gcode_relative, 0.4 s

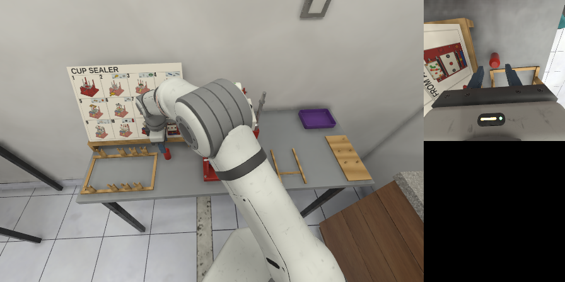R 236 620 96, 0 1 -100, -77 -64 -1, 48. Base. Head 36 53. Camera -17 194 736, 48 35 -80, 59 -81 0

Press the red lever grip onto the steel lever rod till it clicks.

G91 G1 X-1.2 Y0.0 Z-39.3 A-0.2 B0.4 C0.0 S48.1
